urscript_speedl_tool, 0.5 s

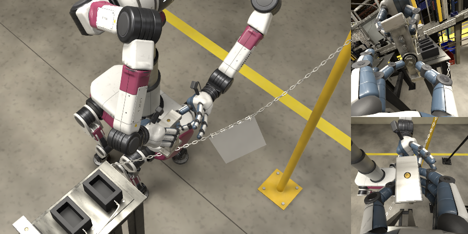R 23 1313 847, 54 60 59, 76 -6 -64, 34, tips 0 -28 144, 23 25 146, 0 25 146, -23 24 146. L 67 1373 895, -61 5 -79, -68 48 56, 23, tips 0 23 144, 23 -80 145, 0 -18 145, -23 -79 145. Camera 1552, 3 83 56, 100 -4 0

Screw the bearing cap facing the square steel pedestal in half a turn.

speedl(in_tool([0.005, 0.015, 0.010, -0.27, 0.03, 0.12]), a=5) # right
rq_move(216) # right
set_thumb([0.000, 0.000, 0.000]) # right
set_index([0.000, 0.000, 0.000]) # right
set_middle([0.000, 0.000, 0.000]) # right
set_ring([0.000, 0.000, 0.000]) # right
speedl(in_tool([-0.002, -0.003, -0.099, 0.17, -0.05, -0.77]), a=5) # left
rq_move(197) # left
set_thumb([0.000, 0.004, 0.002]) # left
set_index([0.000, -0.043, -0.027]) # left
set_middle([0.000, -0.011, 0.004]) # left
set_ring([0.000, -0.039, -0.025]) # left
